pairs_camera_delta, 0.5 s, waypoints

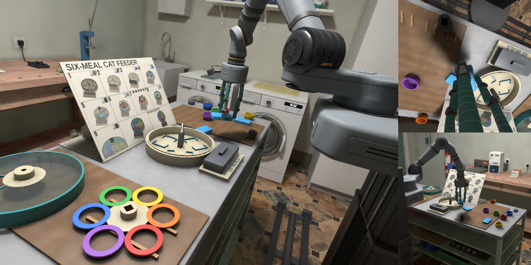R 109 -73 956, -13 91 40, 59 40 -71, 56. Base. Camera 409, 13 -91 -39

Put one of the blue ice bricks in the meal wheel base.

position x=-106 y=+12 z=-156 rotation rx=-0.7 ry=+1.1 rz=+1.2 grip=-6 | base forward=+0 left=+0 turn_left=+0.0
